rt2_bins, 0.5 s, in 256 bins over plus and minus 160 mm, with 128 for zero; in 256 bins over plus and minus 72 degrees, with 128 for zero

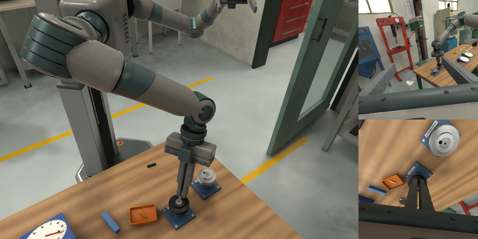R 484 -588 85, -9 -32 -94, 97 -26 0, 5. L 595 54 412, 14 -99 -7, -99 -14 -2, 128. Camera 541 -1025 716, -12 76 -64, 99 16 1

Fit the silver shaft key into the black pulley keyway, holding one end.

0 128 127 125 152 121 127 246 128 128 128 128 128 128 0
